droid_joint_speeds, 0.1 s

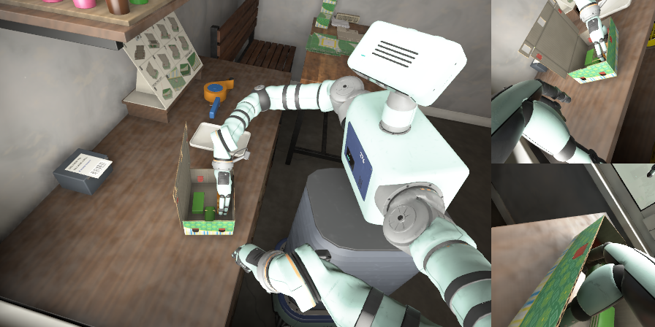R joints 72 43 -59 101 102 -68 -8, 488 -9 16, 6 0 -100, -2 100 0, 76, tips 12 -6 104, 18 82 106, 3 84 106. L joints 44 113 -27 131 126 -48 5, 425 278 167, 0 0 -100, -70 71 0, 60, tips 13 10 103, 13 -89 104, 5 -36 62. Torso joints 156. Base. Camera 485 507 725, -7 -70 -71, -100 2 8

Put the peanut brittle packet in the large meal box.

[0.00, 0.00, 0.00, 0.00, 0.00, 0.00, 0.00, 0.24, 0.006, -0.031, -0.001, 0.001, 0.018, 0.004, 0.000, 0.000, 0.000, 0.00, 0.00, 0.00, 0.00, 0.00, 0.00, 0.00, 0.25, 0.000, 0.000, 0.000, 0.000, 0.000, 0.000, 0.000, 0.000, 0.000, 0.000, 0.000, 0.000, 0.00]
